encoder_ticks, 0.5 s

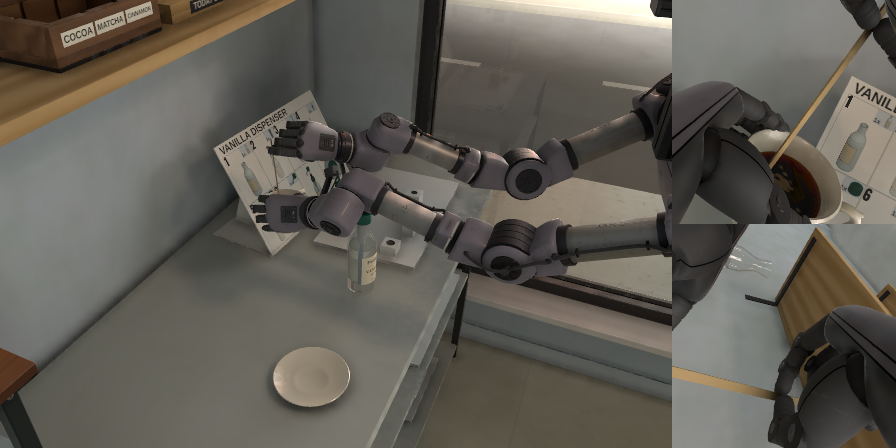R joints 56 -18 55 64 -21 -130, 839 35 1125, 100 0 -6, 3 86 52, 0, tips 15 37 109, 21 51 109, 5 45 65, -12 42 57, -28 39 52. L joints 55 -11 51 22 -44 39, 810 41 995, 31 -80 -51, -94 -34 -3, 84, tips 14 3 125, 25 -98 126, 5 -94 126, -15 -91 121, -37 -90 109. Torso joints 400. Base. Camera 389 1059 1694, 24 -79 -57, -96 -29 0
2682,1839,2678,2774,1805,566,0,15,37,109,21,51,109,5,45,65,-12,42,57,-28,39,52,2671,1922,2626,2294,1546,2493,84,14,3,125,25,-98,126,5,-94,126,-15,-91,121,-37,-90,109,400,0,0,2048

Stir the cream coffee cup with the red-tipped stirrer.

2681,1883,2693,2804,1776,572,0,16,43,105,21,49,109,5,45,65,-11,41,58,-27,39,53,2672,1922,2627,2295,1544,2493,69,16,-12,127,30,-90,128,3,-81,125,-15,-91,121,-38,-90,109,400,0,0,2048
